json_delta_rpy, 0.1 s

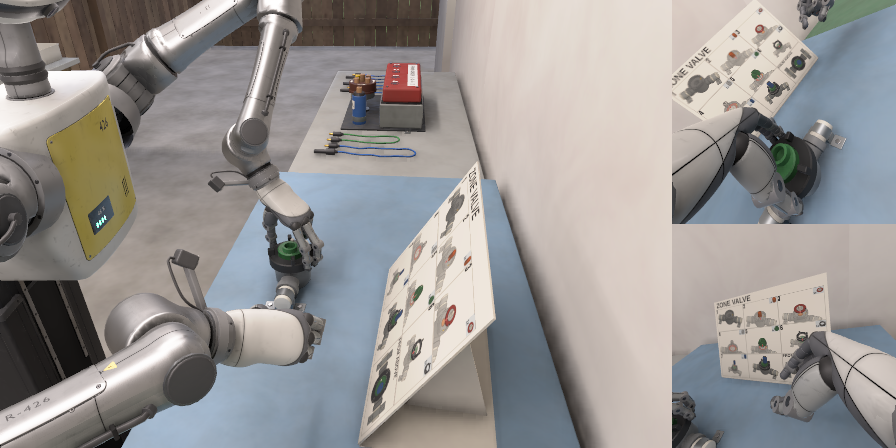R 474 -231 151, 13 75 -64, 99 -17 0, 16, tips 15 28 134, 17 74 135, 7 47 80, -11 44 71. L 431 59 72, 2 3 -100, -82 57 0, 87, tips 10 2 134, 25 -101 136, 6 -102 136, -11 -47 60. Base. Camera 551 -757 637, -3 85 -52, 100 2 -2

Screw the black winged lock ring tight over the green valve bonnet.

{"left": {"position": {"x": 0.1, "y": -0.1, "z": -0.3}, "index": {"index_x": -0.1, "index_y": -1.0, "index_z": 0.1}, "middle": {"middle_x": -0.1, "middle_y": -1.1, "middle_z": -0.2}}}
